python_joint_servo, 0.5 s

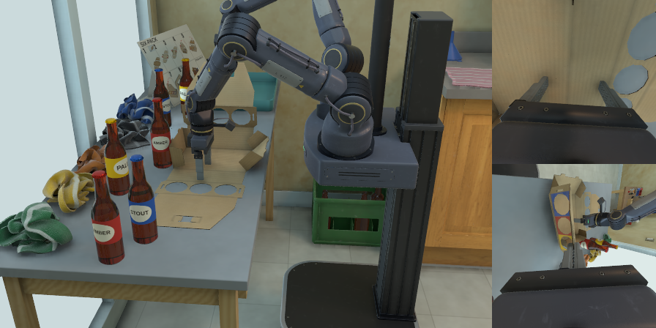R joints 37 25 25 91 18 72 -18, 463 -223 263, 3 74 -67, 2 67 74, 1. L joints 1 57 16 95 -51 45 49, 484 96 14, 0 0 -100, 3 100 0, 100. Torso joints 533. Base. Camera 177 1523 719, 11 -90 -43, -99 -12 -1
right.servo_j([0.644, 0.430, 0.443, 1.586, 0.309, 1.260, -0.317])
right.gripper.move(0.001)
left.servo_j([0.010, 0.991, 0.283, 1.663, -0.890, 0.786, 0.858])
left.gripper.move(0.100)
torso.move(0.533)
base.move(0.000, 0.000, 0.000)

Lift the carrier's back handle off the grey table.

right.servo_j([0.506, 0.487, 0.468, 1.725, 0.323, 1.011, -0.241])
right.gripper.move(0.000)
left.servo_j([0.006, 0.968, 0.290, 1.672, -0.877, 0.799, 0.855])
left.gripper.move(0.069)
